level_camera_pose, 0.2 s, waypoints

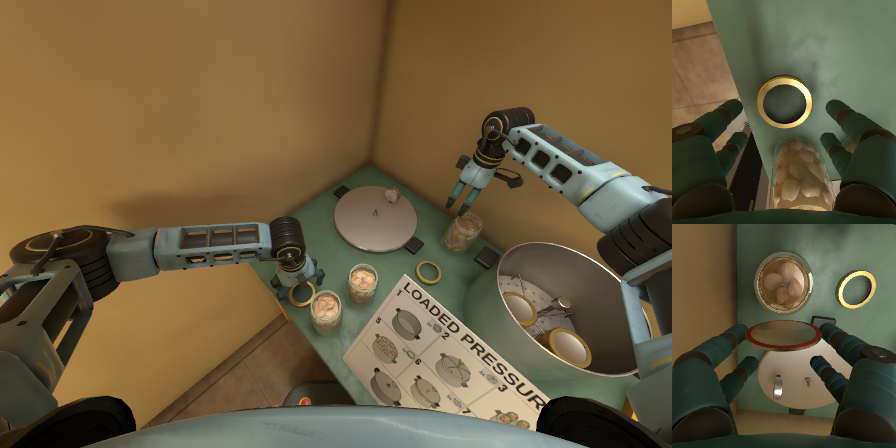R 344 498 457, -1 100 1, -62 0 -79, 65, tips 18 -41 131, 19 40 131, -19 36 131, -19 -36 131. L -95 615 258, 0 100 0, 85 0 53, 77, tips 19 47 131, 19 -47 131, -19 -47 131, -19 47 131. Base. Head 0 53. Camera 683, 0 80 60, 100 0 0
R586625364499600501438500421065t500500500i500500500m500500500r500500500 L476654314500600500585500553077t500500500i500500500m500500500r500500500 B500500500 E500500

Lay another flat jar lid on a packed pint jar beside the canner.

R587625363484598513438500421050t500503500i500497500 E499500
